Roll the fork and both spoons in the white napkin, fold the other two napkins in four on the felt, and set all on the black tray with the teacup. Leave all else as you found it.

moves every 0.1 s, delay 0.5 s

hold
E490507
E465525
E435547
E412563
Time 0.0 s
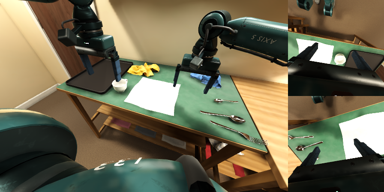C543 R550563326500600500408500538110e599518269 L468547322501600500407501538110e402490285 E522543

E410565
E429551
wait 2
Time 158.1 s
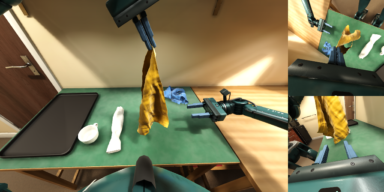C540 R558589325401514501500500600050e630553257 L509518321547588500414545477002e422500291 E500540

L498500500493487500500
L498500500493486500500
L498500500494486500500
L497500500493486500500
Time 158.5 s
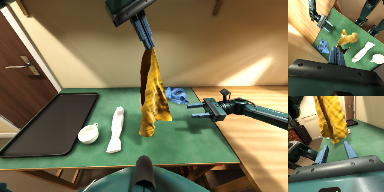C540 R558589325401514500500500600050e630553257 L508518321547588500420542456002e421499290 E500540

L497500500493486500500
L498500500493487500500
L498500500493487499500e498495496
L498500500493487499500
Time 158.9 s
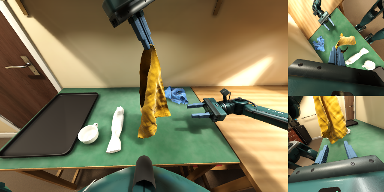C540 R558589325401514500500500600050e630553257 L507518321547588500431536437002e419498289 E500540

L497500499494488500500
L497500500494489500500
L498499501495490500500
L498499501495490500500
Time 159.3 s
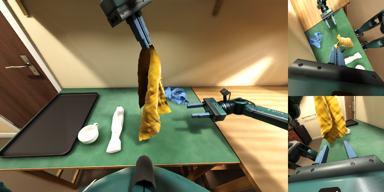C540 R558589325401514501500500600050e630552257 L506518321547588500446528421002e419496287 E500540

L498500500495489501500
L497500500495489501500
L498500499494489500500
L498500500494490499500
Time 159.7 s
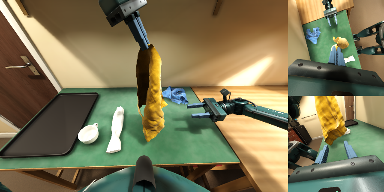C540 R558589325401514501500500600050e630553257 L505518321547588500462520410002e418495286 E500540

L497500500495491500500
L497500500496491500500
L498500500496492500500e498496496
L499500500497494499500
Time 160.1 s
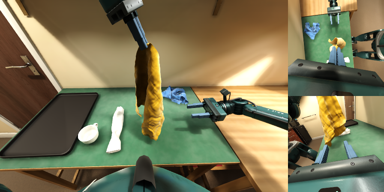C540 R558589325401514501500500600050e630553257 L504518321546589500477512404002e417494285 E500540

L500500500498496499500
L499500500498498500500
L499500500499499500500
hold
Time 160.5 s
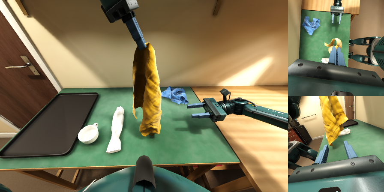C540 R558589325401514500500500600050e630552257 L503518321547588500491505401002e416493284 E500540

L500500500
hold
hold
hold
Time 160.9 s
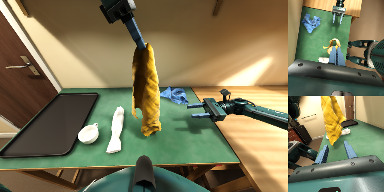C540 R558589325401514501500500600050e630553257 L503518321547588499496502400002e416493284 E500540

hold
hold
hold
hold
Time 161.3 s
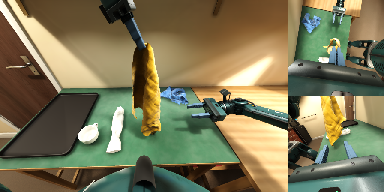C540 R558589325401514501500500600050e630553257 L503518321547588500496502400002e416493284 E500540

hold
hold
hold
hold
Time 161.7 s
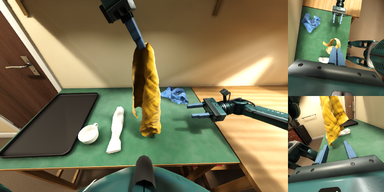C540 R558589325401514501500500600050e630553257 L503518321547588500496502400002e416493284 E500540

hold
hold
hold
hold
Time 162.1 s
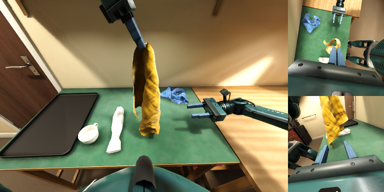C540 R558589325401514501500500600050e630553257 L503518321547588500496502400002e416493284 E500540

hold
hold
hold
hold
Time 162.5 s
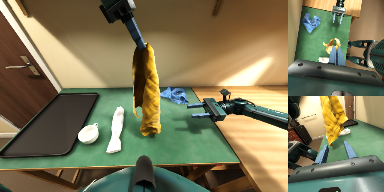C540 R558589325401514501500500600050e630553257 L503518321547588500496502400002e416493284 E500540

hold
hold
hold
hold
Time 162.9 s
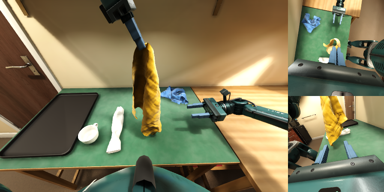C540 R558589325401514501500500600050e630553257 L503518321547588500496502400002e416493284 E500540

L500500500501502501500
L500500500502504502500
L501500500502505502500
L501500500503507502500
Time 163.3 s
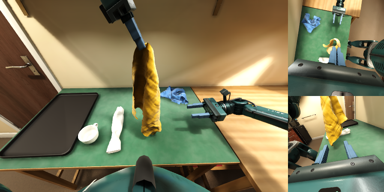C540 R558589325401514501500500600050e630553257 L503518321547588500496502400002e416493284 E500540

L500500500504509502500
L500500500504510502500
L501500500505512502500
L501500500506513502500
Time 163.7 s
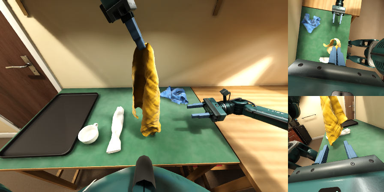C540 R558589325401514501500500600050e630553257 L503518321546589500492504400002e417493284 E500540

L500500500506513502500
L501499500507514502500
L501500500507515502500e503499500
L501500500507515501500
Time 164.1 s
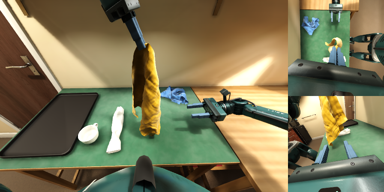C540 R558589325401514501500500600050e630553257 L503518321543590499478509403002e419494285 E500540

L500500500507516500500
L500500500508516500500
L501500500508515499500
L501500500507515499500
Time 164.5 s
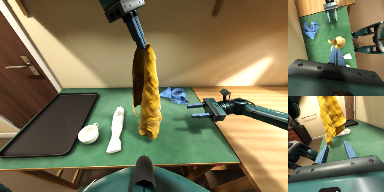C540 R558589325401514501500500600050e630553257 L503518321540592500458518411002e420494286 E500540

L500500500506515498500
L500500500506514498500
L501500500506513498500
L501500499505511498500
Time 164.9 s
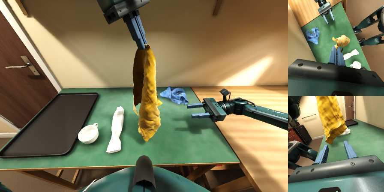C540 R558589325401514501500500600050e630553257 L504518321540591501436529429002e420495287 E500540

L501500500504510498500
L500500500503509498500
L500500500503507498500
L500500500502505499500e498500499
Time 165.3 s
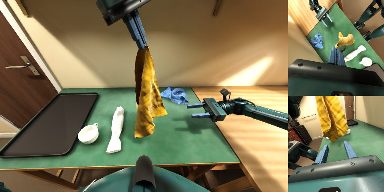C540 R558589325401514501500500600050e630553257 L504518321543590501424537447002e419498289 E500540

L500500500501503499500
hold
hold
hold
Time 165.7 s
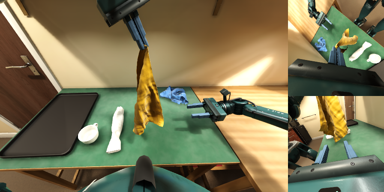C540 R558589325401514501500500600050e630553257 L504518321546589500419542459002e417500290 E500540

hold
hold
hold
hold
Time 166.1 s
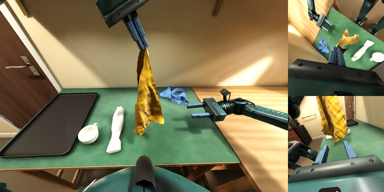C540 R558589325401514501500500600050e630553257 L504518321547588500418544463002e417500289 E500540

hold
hold
hold
hold
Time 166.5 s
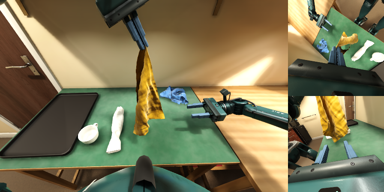C540 R558589325401514501500500600050e630553257 L504518321547588500418544463002e417500289 E500540

hold
hold
hold
hold
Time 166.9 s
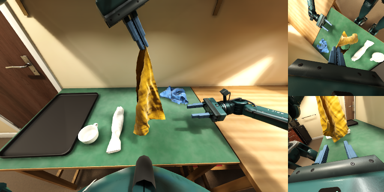C540 R558589325401514500500500600050e630553257 L504518321547588500418544463002e417500289 E500540

hold
hold
hold
hold
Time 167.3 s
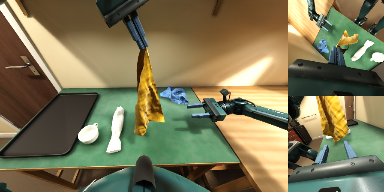C540 R558589325401514501500500600050e630553257 L504518321547588500418544463002e417500289 E500540

hold
hold
hold
hold
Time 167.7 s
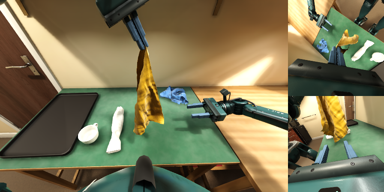C540 R558589325401514501500500600050e630553257 L504518321547588500418544463002e417500289 E500540

hold
hold
hold
hold
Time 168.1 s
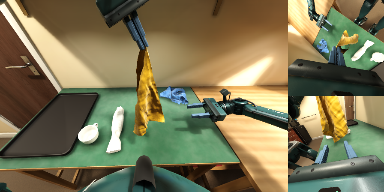C540 R558589325401514501500500600050e630553257 L504518321547588500418544463002e417500289 E500540

hold
R496499498
R491498496
R485496493500500501500
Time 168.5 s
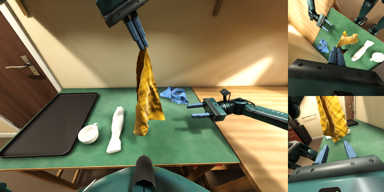C540 R558589325401514501500500600050e630553257 L504518321547588500418544463002e417500289 E500540

R479494490500500502505
R474493488
R471492488500500501500
R469492487500500502500
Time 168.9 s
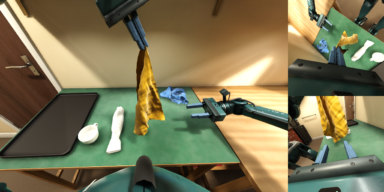C540 R556589324401514500500500600050e630552257 L504518321547588500418544463002e417500289 E500540

R470492487
R473493488500500502500
R476494490500500502505
R483495493e499498504
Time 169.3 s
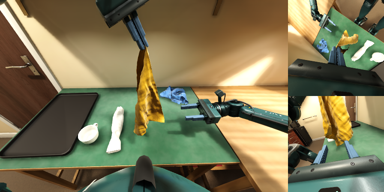C540 R545586319401512501501500600055e631553256 L504518321547588500418544463002e417500289 E500540

R489497495
R495498498
hold
R500500500
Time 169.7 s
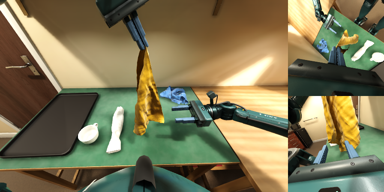C540 R533583314400509500500500600059e630554257 L504518321547588500418544463002e417500289 E500540

hold
hold
R497501500
R493501500500500500495
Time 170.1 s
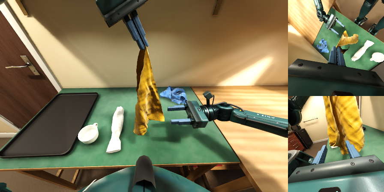C540 R530581313400509501501500600060e630553258 L504518321547588500418544463002e417500289 E500540

R488501500
R484501500
R483501500
R483501500500500500495
R487501500
R491500499
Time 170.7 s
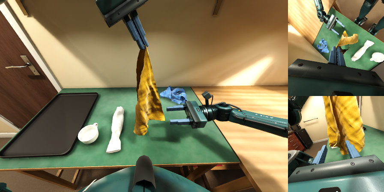C540 R527582313400509500500500600055e629554259 L504518321547588500418544463002e417500289 E500540

R496500500
hold
R500500500
R500500499500500500460
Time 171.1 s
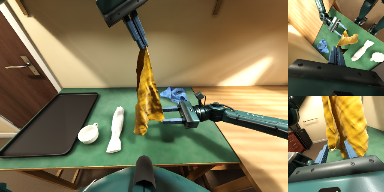C540 R520582313400509500500500600050e627556263 L504518321547588500418544463002e417500289 E500540

R500500500500500500460
R500500500500500500460
R500500500500500500461
hold
